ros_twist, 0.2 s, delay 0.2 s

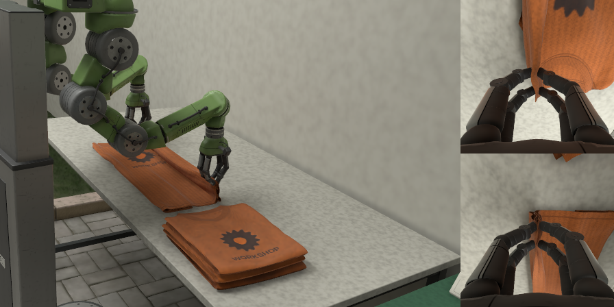R 436 -230 80, 3 -1 -100, -99 10 -3, 0, tips 18 -6 147, 18 10 147, -18 7 147, -18 -10 147. L 503 359 80, 4 0 -100, -99 11 -4, 0, tips 19 5 147, 18 -12 147, -18 -8 147, -18 9 147. Base. Camera -629 -1525 775, 62 71 -34, 77 -63 8

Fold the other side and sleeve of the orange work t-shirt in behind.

right_twist: {linear: {x: 0.057, y: -0.008, z: -0.043}, angular: {x: 0.05, y: 0.18, z: 0.00}}
right_gripper: {position: 0.000}
right_thumb: {thumb_x: 0.000, thumb_y: 0.000, thumb_z: 0.000}
right_index: {index_x: 0.000, index_y: 0.000, index_z: 0.000}
right_middle: {middle_x: 0.000, middle_y: 0.000, middle_z: 0.000}
right_ring: {ring_x: 0.000, ring_y: 0.000, ring_z: 0.000}
left_twist: {linear: {x: 0.056, y: -0.009, z: -0.043}, angular: {x: -0.01, y: 0.17, z: 0.00}}
left_gripper: {position: 0.000}
left_thumb: {thumb_x: 0.000, thumb_y: 0.000, thumb_z: 0.000}
left_index: {index_x: 0.000, index_y: 0.000, index_z: 0.000}
left_middle: {middle_x: 0.000, middle_y: 0.000, middle_z: 0.000}
left_ring: {ring_x: 0.000, ring_y: 0.000, ring_z: 0.000}
cmd_vel: {linear: {x: 0.000, y: 0.000}, angular: {z: 0.00}}
